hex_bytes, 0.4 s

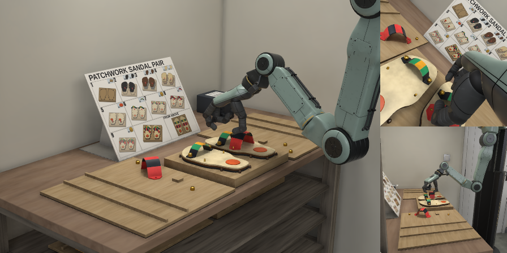R 115 572 1817, -4 100 2, -89 -4 44, 33, tips 21 20 132, 21 92 133, 8 52 89, -13 49 80. Base. Camera 673, 0 29 96, 100 -1 0

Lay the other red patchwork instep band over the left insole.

BA7A9084B80F81A46DB7B800800800800800800800800800800800800800800800
